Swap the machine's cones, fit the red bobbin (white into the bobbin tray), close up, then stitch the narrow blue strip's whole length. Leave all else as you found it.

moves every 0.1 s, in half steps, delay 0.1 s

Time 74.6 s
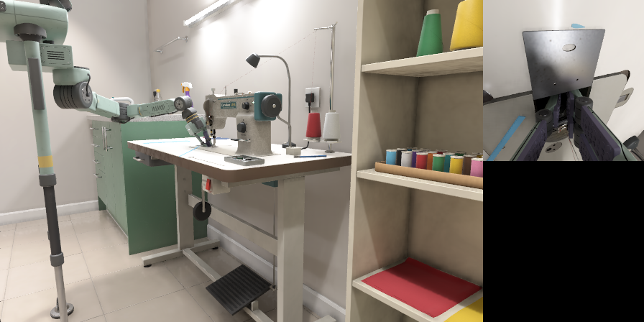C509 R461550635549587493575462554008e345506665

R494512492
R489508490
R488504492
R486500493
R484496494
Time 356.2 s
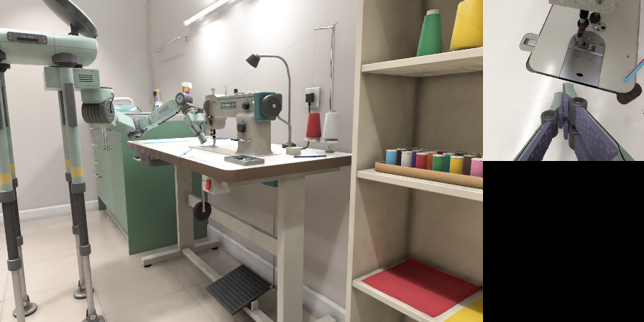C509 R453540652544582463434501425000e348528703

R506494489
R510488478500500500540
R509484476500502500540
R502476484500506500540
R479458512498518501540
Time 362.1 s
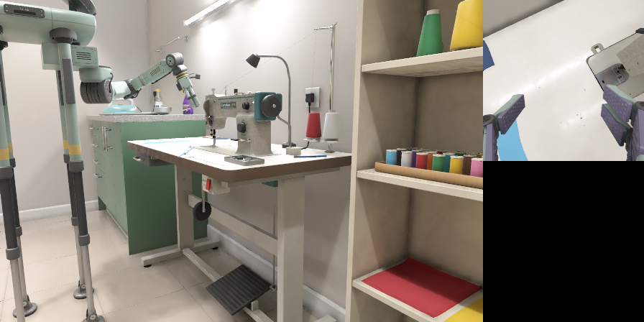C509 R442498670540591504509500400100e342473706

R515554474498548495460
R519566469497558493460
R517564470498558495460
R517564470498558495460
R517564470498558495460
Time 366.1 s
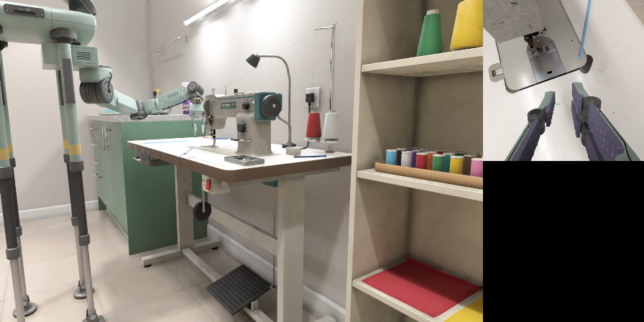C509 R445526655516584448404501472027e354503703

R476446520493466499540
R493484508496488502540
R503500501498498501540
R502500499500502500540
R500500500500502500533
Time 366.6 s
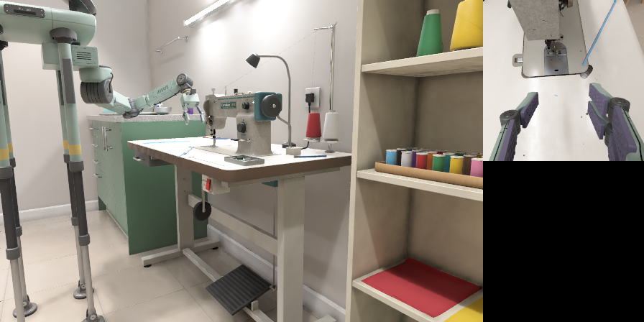C509 R441516659528582450412500452072e342500705

hold
hold
hold
hold
hold
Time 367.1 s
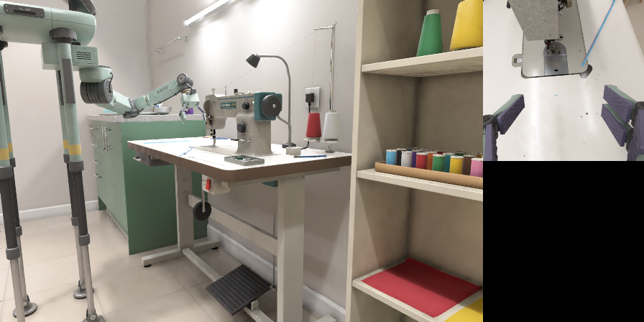C509 R441516659527582449412500453100e342500705

hold
hold
hold
hold
hold
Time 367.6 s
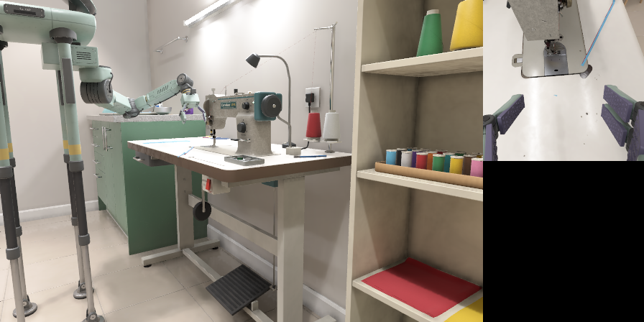C509 R441516659527582449412500453101e342500705

hold
hold
hold
hold
hold
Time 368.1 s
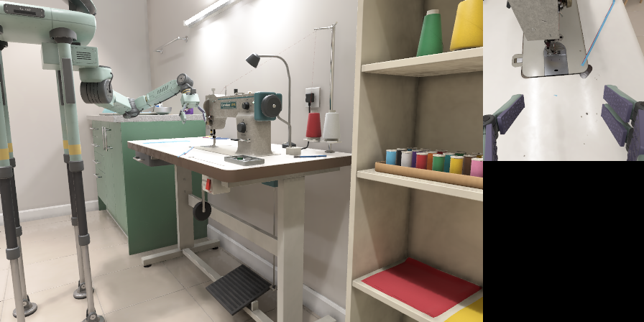C509 R441516659527582449412500453101e342500705

done
